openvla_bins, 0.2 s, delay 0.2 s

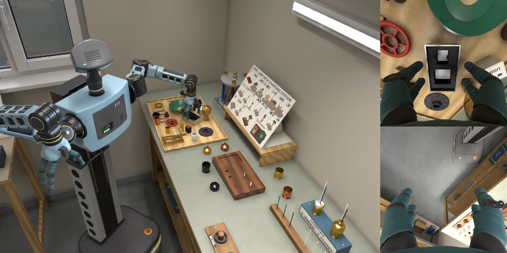R -420 150 1057, 0 80 60, 52 -51 69, 112, tips 19 -66 131, 19 66 131, -19 66 131, -19 -66 131. L 6 -82 1982, 0 81 59, 71 -42 57, 75, tips 19 46 131, 19 -46 131, -19 -46 131, -19 45 131. Base. Camera 1175, 0 -80 -59

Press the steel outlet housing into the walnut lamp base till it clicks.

128 128 128 128 128 128 255 128 128 128 128 128 128 128 128 128 128 128 128 129 131 129 128 128 128 173 128 128 128 128 128 128 128 128 128 128 128 128 128 128 128
